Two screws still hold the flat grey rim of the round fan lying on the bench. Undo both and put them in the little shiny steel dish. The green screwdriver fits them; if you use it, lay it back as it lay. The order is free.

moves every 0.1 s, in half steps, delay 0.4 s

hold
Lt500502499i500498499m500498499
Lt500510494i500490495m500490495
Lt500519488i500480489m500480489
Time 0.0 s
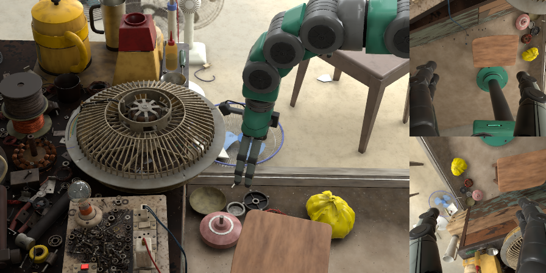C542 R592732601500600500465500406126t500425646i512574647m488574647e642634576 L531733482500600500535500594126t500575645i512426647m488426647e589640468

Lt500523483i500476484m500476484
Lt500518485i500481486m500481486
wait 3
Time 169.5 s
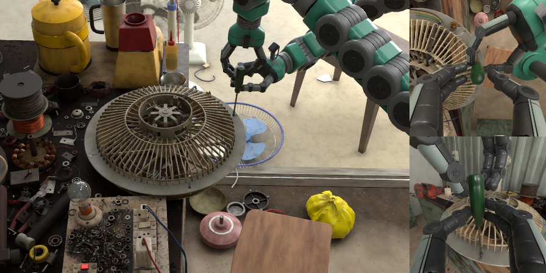C542 R529753573423499436437494577017t500483645i512517646m488517647e613701601 L529741572495600503596506474033t500525645i512475646m488475646e577677525

L498500498494606503500e498504498
L498500500494604503500e500500502
L498500500494606503500e501500504
L500500502494606503500e500500502
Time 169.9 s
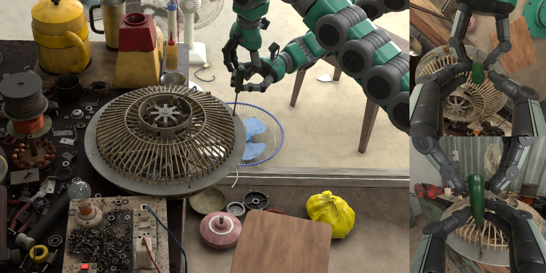C542 R529753573423499436437494577017t500483645i512517646m488517647e613701601 L528741572495600503552506415033t500525645i512475646m488475646e576678525

L498500498494606503500e500502500
L498500500494606503500e498506500
L500498500495606505500e500502502
L498500500495606505500e502500502
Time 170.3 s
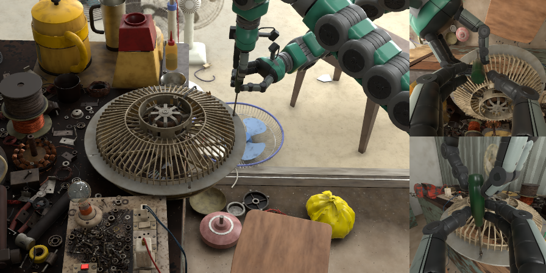C542 R529753573423499436437494577017t500483645i512517646m488517647e613701601 L528741572495600503480502402033t500525645i512475646m488475646e576678526

L500500500494606503500e503500504
L500500502494606503500e501502504
L500500502495608505500e500504502
L500500502495606505500e503500504
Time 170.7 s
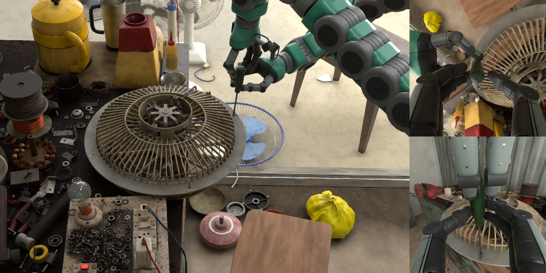C542 R529753573423499436437494577017t500483645i512517646m488517647e613701601 L528741572495600503418498443033t500525645i512475646m488475646e576678526

L500500502494590503500e505496505
L502498502496568503500e509490506
L500500500498538502500e507492505
L500500500498516500500
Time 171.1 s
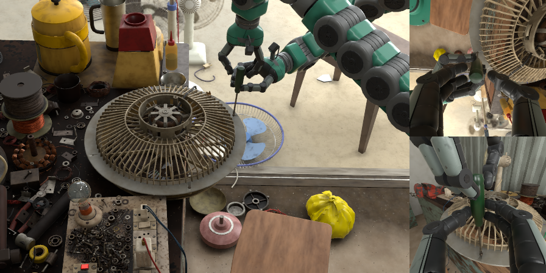C542 R529753573423499436437494577017t500483645i512517646m488517647e613701601 L528741572495600503401494515033t500525645i512475646m488475646e576679526

hold
hold
Lt500499500i500502500m500501500
Lt500496500i500504500m500504500
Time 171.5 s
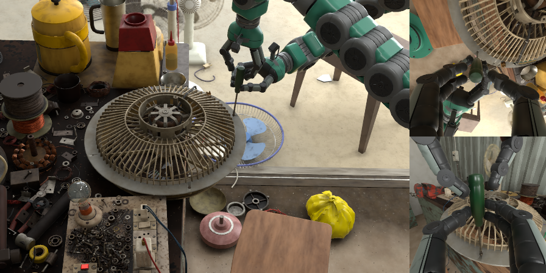C542 R529753573423499436437494577017t500483645i512517646m488517647e613701601 L528741572495600503411494546033t500525645i512475646m488475646e577678527

Li500504500
Li500504500m500504500
Lt500496500i500504500m500504500
Li500504500m500504500
Lt500497500i500504500m500504500
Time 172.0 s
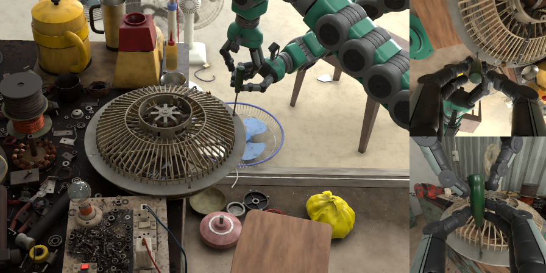C542 R529753573423499436437494577017t500483645i512517646m488517647e613701601 L528741572495600503411494546027t500522645i512478646m488478646e577678528

Lt500497500i500501500m500504500
Lt500497501i500499500m500504500
Lt500501501m500504500
Lt500493497i500508498m500506498
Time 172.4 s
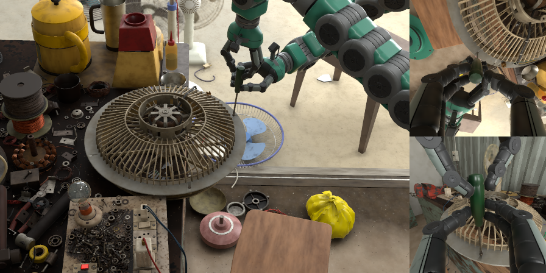C542 R529753573423499436437494577017t500483645i512517646m488517647e613701601 L528741572495600503411494546019t500518645i512482647m488482646e577678528

Lt500483492i500516495m500513495
Lt500481491i500516494m500514494
Lt500481491i500516494m500515494
hold
Lt500481491i500517493
hold
Rt500513495i500490497m500489497
Rt500505498i500496499m500496499
Rt500499500i500501500m500501500
Rt500499500i500501500m500501500
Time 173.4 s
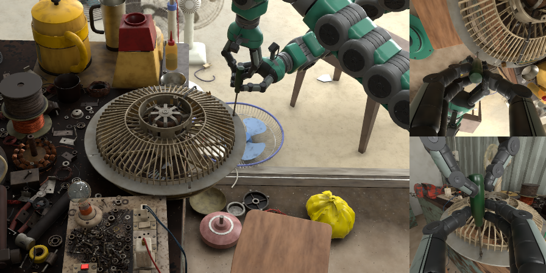C542 R529753573423499436437494577017t500483645i512517647m488517647e613701601 L528741572495600503411494546013t500515644i512483646m488487646e577678528

Rt500499500i500502500m500502500
Rt500498500i500502500m500502500
Rt500495500i500505500m500505500
hold
Ri500503500
hold
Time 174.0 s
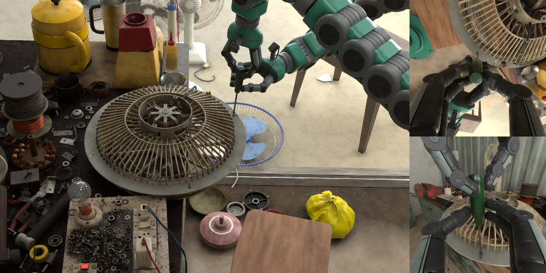C542 R529753573423499436437494577022t500480645i512520647m488520647e613701601 L528741572495600503411494546012t500515644i512483646m488487646e577678528

Rt500499500
Rm500500499
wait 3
L500500500502478500500
L498502498504452499500
L498500498506422497500
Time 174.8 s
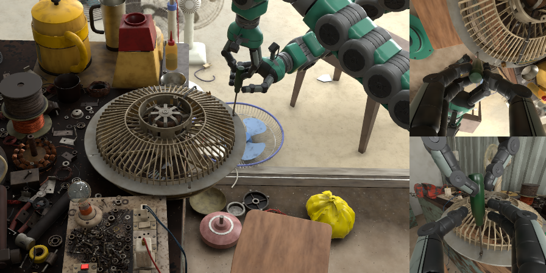C542 R529753573423499436436494577031t500475646i512523647m488524646e613701601 L528741572495600503411494546012t500515644i512483646m488487646e577678528

L496500499505398495500
L496500499505386495500t500478489i500520492m500514494
R500498502 L498500498506384497500t500476487i500522491m500516493
L502500498506384497500t500475487m500517493e517504517
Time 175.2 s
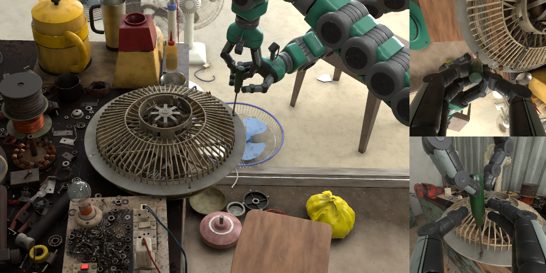C542 R529753573423499436436494577031t500475646i512523647m488524646e613701601 L528741572495600504402495517012t500515644i512483646m488488645e578676528

L501500496505384495500i500523490e513510516
L502502498505386495500m500516493e507504507
L501500496503390495500e507500503
L502500498504394497500e506494501
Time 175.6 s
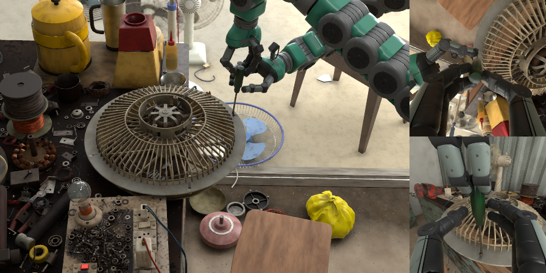C542 R529752573423499436436494577031t500475646i512523647m488524646e613700601 L527741572496600504420499440011t500514644i512483646m488488645e579678530

R500500500 L502500500504394497500e507498503
L502500498505392495500e504494499
R500498500 L504500499505392495500e504498501
L504500499505394495500e504496501
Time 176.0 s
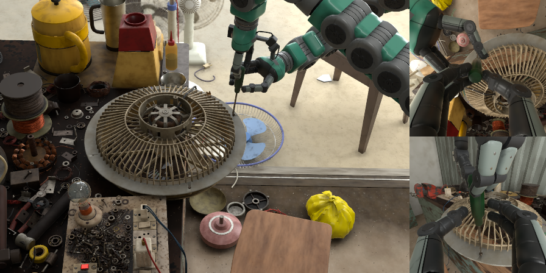C542 R529752573423499436437494577031t500475646i512523647m488524646e613700601 L528741571496600504485503401011t500514644i512483646m488488645e581678531

L504500501503394495500e505500505
L502500500503394495500e502496500
L502500502506394497500e505502503
L500500502506394497500e505502503
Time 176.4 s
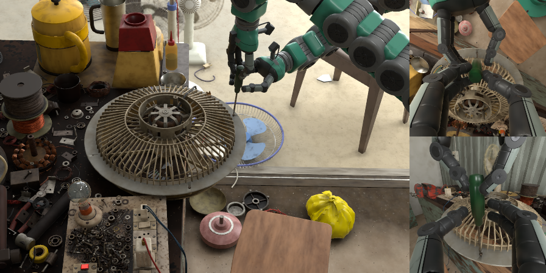C542 R529752573423499436436494577031t500475646i512523647m488524646e613700601 L528741571496600504558506418011t500514644i512483646m488488645e582677531

R500498500 L503500504505394495500e503504504
L500500502505392495500e498498500
L501500504505394495500e500502502
L500500502505394495500e498504502
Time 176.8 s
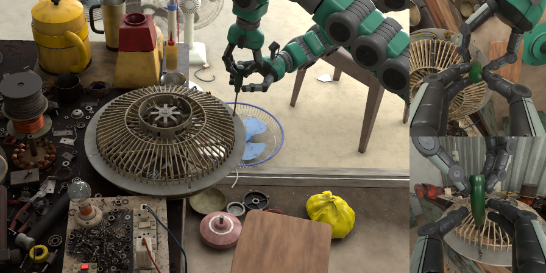C542 R529752573423499436437494577031t500475646i512523647m488524646e613700601 L529741571495600505598506480011t500514644i512483646m488488645e583677532

L501500504505394495500e496500501
L501500504505394495500e498506502
L498500502505394495500e496506503
L498500502505394495500e496504501
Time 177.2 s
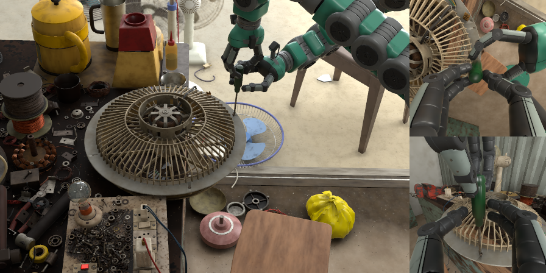C542 R529752573423499436437494577031t500475646i512523647m488524646e613700601 L529741572495600505585502552011t500514644i512483646m488488645e583677532

R500498500 L498500500505392495500e494502499
L498500502505390495500e496502499
L498500502505394495500e496508503
L496500501504414497500e496504499
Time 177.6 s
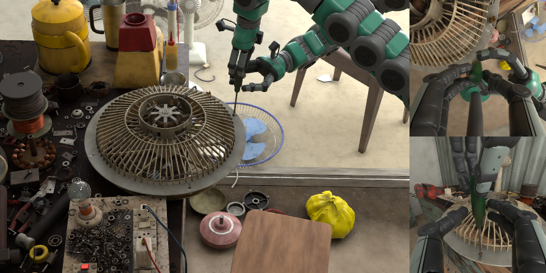C542 R529752573423499436436494577031t500475646i512523647m488524646e613700601 L528741572495600504526497596011t500514644i512483646m488488645e582678532

L498500498504438497500e498500498
L498500498502466498500e497500496
hold
L498500498500498500500
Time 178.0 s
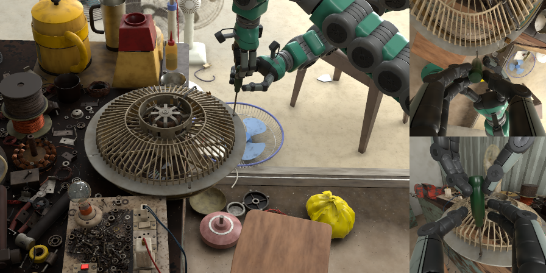C542 R529752573423499436437494577031t500475646i512523647m488524646e614700601 L528741573495600504457495590011t500514644i512483646m488488645e581679533

L500500500
L500500500500504500500
L500500500500522500500
L500500500498534502500m500515494
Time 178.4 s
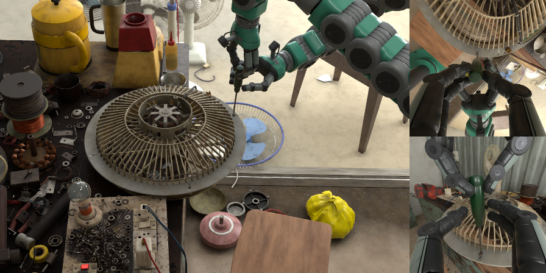C542 R529752573423499436437494577031t500475646i512523647m488524646e614700601 L528741572495600503444494583011t500514644i512483646m488488645e581679532

L500500500500526502500
hold
L498500498500502500500
L500500500i500524489
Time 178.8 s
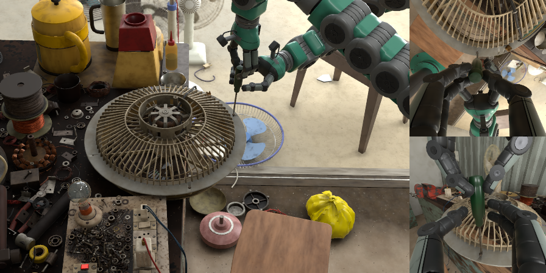C542 R529752573423499436436494577031t500475646i512523647m488524646e613700601 L528741572495600503456495589011t500514644i512483646m488489645e580678531

hold
hold
R503500504 L500496500
R508500509 L500492500500502500500
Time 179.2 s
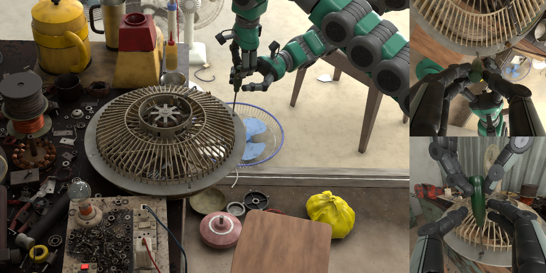C542 R529752573423499436436494577031t500475646i512523647m488524646e614700601 L528741572495600504460495592011t500514644i512483646m488489645e580677531

R515500514 L500494500498520500500
R519502515 L500498498496542503500
R517506515 L502500498497572505500
R515512514 L502498498495596507500
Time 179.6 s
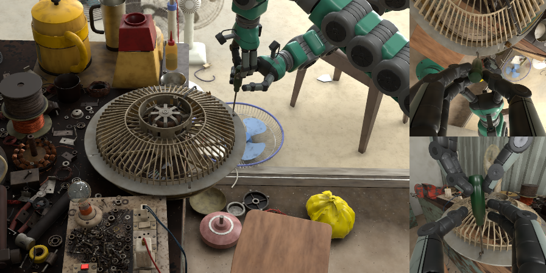C542 R530752574423499436437494577031t500475646i512523647m488524646e614700602 L528740572495600504462495592011t500514644i512483646m488489645e580677531

R510518510 L500498498495608507500
R508524509 L502500498493610505500
R505526507 L501500496493610505500
R505526507 L499498496495612507500
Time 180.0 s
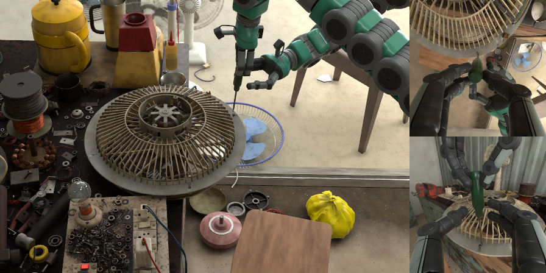C542 R533753577423499436437494577031t500475646i512523647m488524646e616700605 L528739572493600504506497600011t500514644i512483646m488489645e580674529

R505522505 L497498496495612507500
R505516503 L497498496495612505500
L497502496493612505500
L498500498493610505500
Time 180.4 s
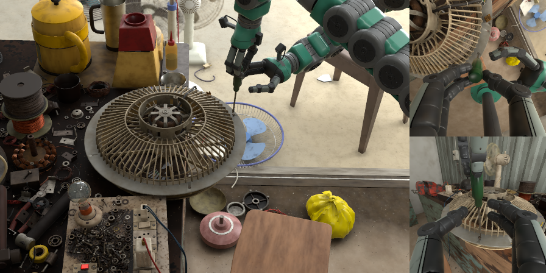C542 R534758579423499436437494577031t500475646i512523647m488524646e616704608 L528740571492600505575503566011t500514644i512483646m488489645e580671526

L498498498495608505500
L496498499494606503500e479520488
L496500499494606503500e487512498
L494500501494604503500e496504509
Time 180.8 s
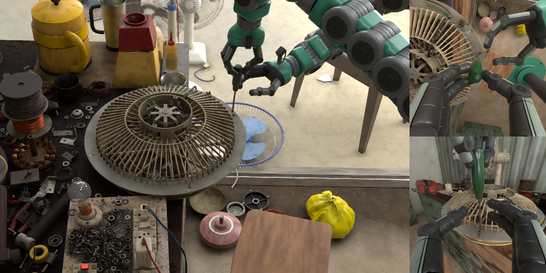C542 R535760579423499436437494577031t500475646i512523647m488524646e616706609 L528740571492599506599508492011t500514644i512483646m488489645e578673523

L496500501494588503500e500498512
R500502500 L498502500496566503500e502502512
L498500500496538503500e499504506
L500500500
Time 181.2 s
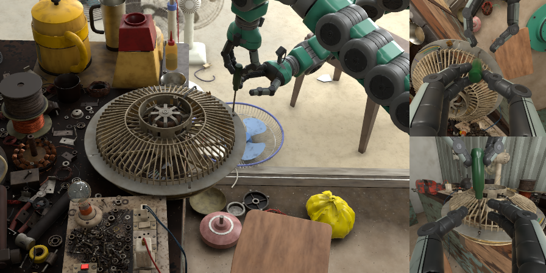C542 R535760579423499436437494577031t500475646i512523647m488524646e616706609 L527739571495600508567509426011t500514644i512483646m488489645e575675522

hold
L500500502500500500500
L500500502
L502502502500504500500
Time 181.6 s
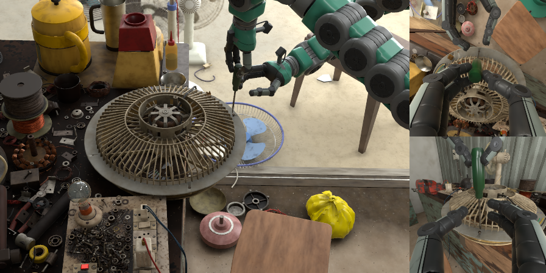C542 R535760579423499436436494577031t500475646i512523647m488524646e616706609 L526739571495600507540508409011t500514644i512483646m488489645e575675523

L504502501500508500500
L504504501
hold
L502502500
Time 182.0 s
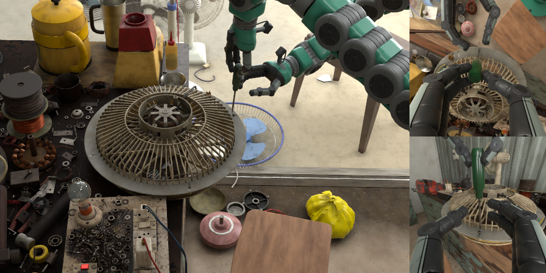C542 R535760579423499436436494577031t500475646i512523647m488524646e616706609 L527740571495600507539508408011t500514644i512483646m488489645e576675523

hold
hold
hold
L500500498500502500500
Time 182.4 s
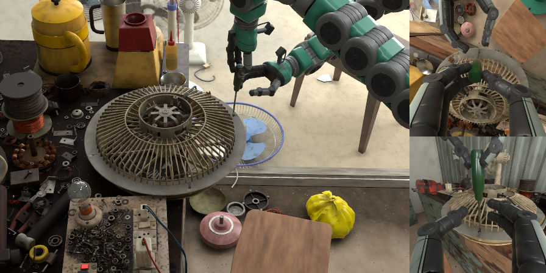C542 R535760579423499436436494577031t500475646i512523647m488524646e616706609 L527740571495600507537508407011t500514644i512483646m488489645e576675523

L500502498500504500500i500525488m500513494
hold
L500500500
hold
hold
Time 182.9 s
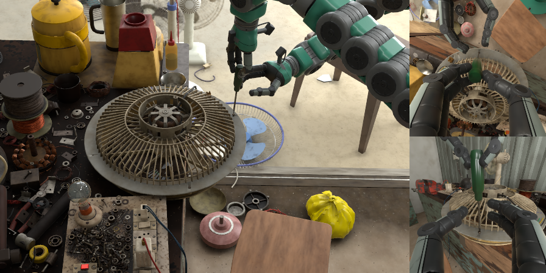C542 R535760579423499436436494577031t500475646i512523647m488524646e616706609 L527740571496600507536508407011t500514644i512483646m488489645e576674523

hold
L500502500
hold
L500502500
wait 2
L502502500500498500500
L502500500500496500500
L504500499500502500500
L502498500500506500500
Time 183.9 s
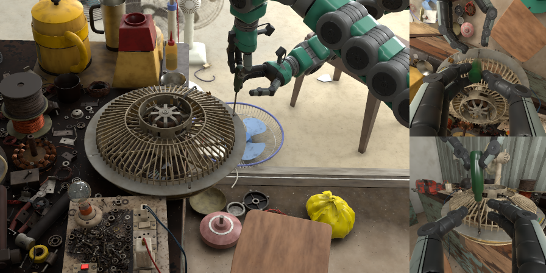C542 R535760579423499436436494577031t500475646i512523647m488524646e616706609 L527741571496600507535508407011t500514644i512483646m488489645e576674523

L502498500500502500500
L502498502500494500500
L502498502500496500500
L500498500500502500500
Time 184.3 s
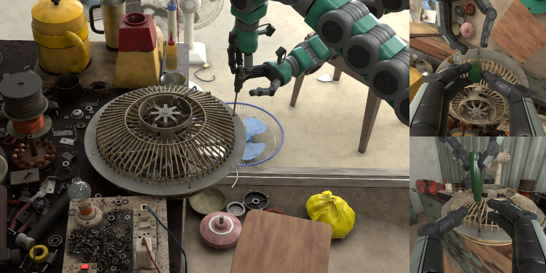C542 R535760579423499436436494577031t500475646i512523647m488524646e616706609 L528741571496600507534508406011t500514644i512483646m488489645e577674523

L500498500
hold
hold
hold
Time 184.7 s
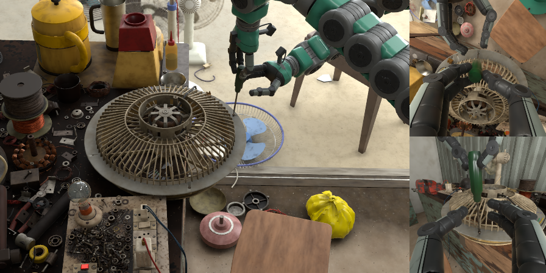C542 R535760579423499436436494577031t500475646i512523647m488524646e616706609 L528741571496600507536508407011t500514644i512483646m488489645e577673523

L498500500
L496502499
L496502499
L496502499
L498502500
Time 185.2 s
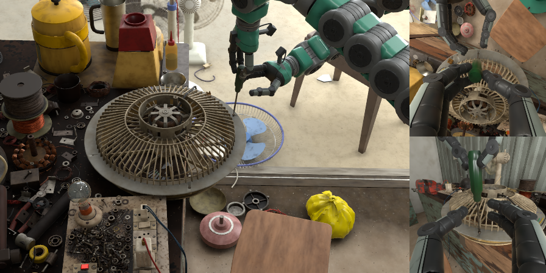C542 R535760579423499436436494577031t500475646i512523647m488524646e616706609 L528741571496600507535508407011t500514644i512483646m488489645e577673523

hold
hold
hold
R500498500 L502502500502478500500
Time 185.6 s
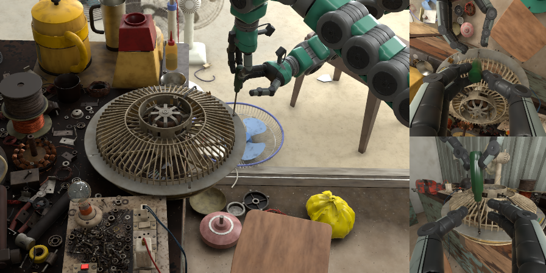C542 R535760579423499436437494577031t500475646i512523647m488524646e616706609 L527741571496600507535508407011t500514644i512483646m488489645e576674523

R498496498 L502502500502452500500
R495494495 L504500499504420497500
R493490493 L504500501506396497500
R492488491 L504502499505384495500
R490488492 L507502503505382495500
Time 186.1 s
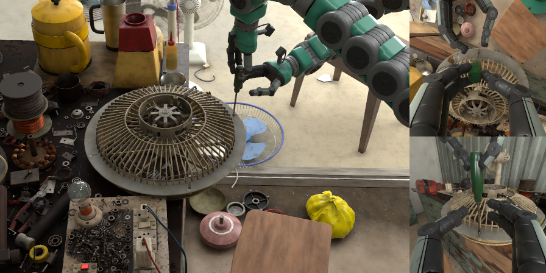C542 R535760579423499436437494577031t500475646i512523647m488524646e616706609 L528741571495600508544509411011t500514644i512483646m488489645e577673523

R490488492 L502502502504382497500
R490488492 L503502504504382497500
R490488490 L501502504505380495500
R490486490 L501502506505380495500
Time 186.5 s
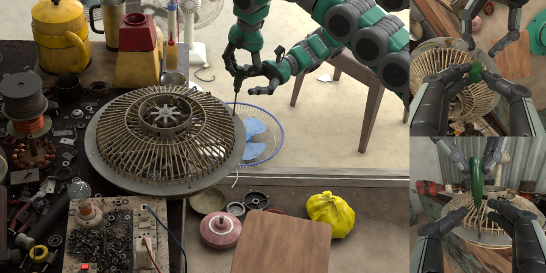C542 R533758577423499436436494577031t500475646i512523647m488524646e615704607 L528741571493600506592509463011t500514644i512483646m488489645e581670525

R490486492 L501502504505380495500
R491486494 L501502504505382495500
R490488492e497494484 L499500504506386497500
R493490493 L498502502503390495500e494538522
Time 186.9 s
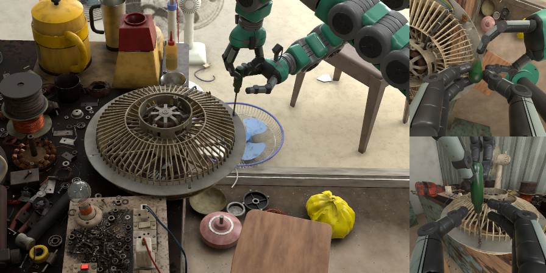C542 R531755575423499436436494577031t500475646i512523647m488524646e614702605 L529741571492600504589505545011t500514644i512483646m488489645e582672529

R495492495 L498502502503396495500e483530507
R495494497 L496502501503402495500e475526499
L496502503504410497500e474520491
L498504500504424497500e477514486
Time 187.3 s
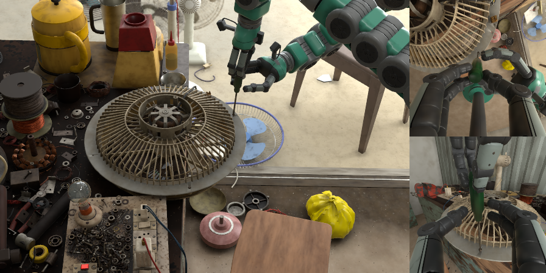C542 R530753574423499436436494577031t500475646i512523647m488524646e614700602 L529741572494600502528500596011t500514644i512483646m488489645e583678533

L500504498504444497500e483506487
L500502500502470498500
hold
hold
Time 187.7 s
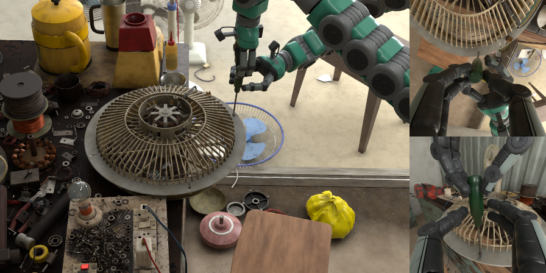C542 R529752573423499436437494577031t500475646i512523647m488524646e614700601 L528741572495600500463498593011t500514644i512483646m488489645e578681532

L500502498
hold
R502500498
Rt500505500i500495500m500496500
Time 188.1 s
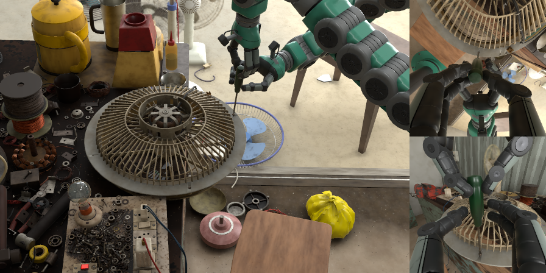C542 R529752573423499436436494577031t500475646i512523647m488524646e613700601 L528741572496600501446497584011t500514644i512483646m488489645e577682532

R502500498i500494500
Rt500505500m500496500
Rt500505500i500494500m500496500
Rt500505500i500499500m500496500 Lt500476487i500526487m500512495
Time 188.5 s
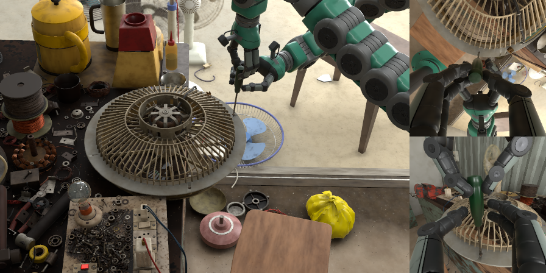C542 R529752573423499436437494577030t500476646i512523647m488523646e613700601 L528741572496600501446497584011t500514644i512483646m488489645e577682532

Rt500500499m500499500
R500500500t500506498i500494498m500497499
Rt500512495i500489496m500492497
Rt500517493i500485494m500488495
Ri500486495
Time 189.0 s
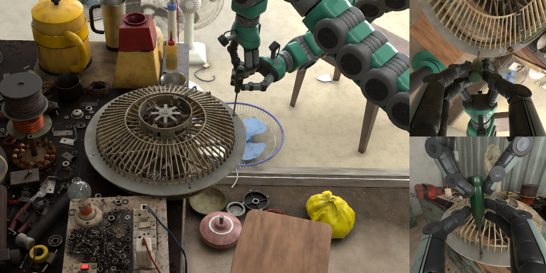C542 R529752573423499436436494577019t500482645i512518647m488519646e614700601 L528741572496600500446497584011t500514644i512483646m488488645e577682532

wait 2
Lt500485493i500516493m500508497
Lt500497499i500503499m500501500
Lt500501500i500499500m500499500
Lt500501500i500499500m500499500
Lt500502500i500499500m500498500
Lt500502500i500498500m500497500
Lt500508500i500494500m500490500
